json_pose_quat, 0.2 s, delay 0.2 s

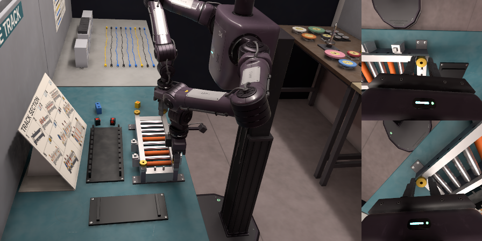R 319 -89 90, 0 0 -100, 61 79 0, 33. L 318 272 89, 0 0 -100, 7 100 0, 33. Base. Camera 533 1241 898, -19 -82 -53, -98 17 8
{"right": {"position": [0.319, -0.089, 0.090], "rotation": [0.001, -0.323, -0.947, -0.001], "gripper": 0.033}, "left": {"position": [0.318, 0.272, 0.089], "rotation": [0.000, 0.034, 0.999, 0.002], "gripper": 0.033}, "base": [0.000, 0.000, 0.000]}

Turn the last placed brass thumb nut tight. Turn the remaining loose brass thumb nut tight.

{"right": {"position": [0.318, -0.089, 0.090], "rotation": [0.000, -0.269, -0.963, 0.000], "gripper": 0.018}, "left": {"position": [0.318, 0.271, 0.089], "rotation": [0.000, -0.022, 1.000, 0.000], "gripper": 0.018}}
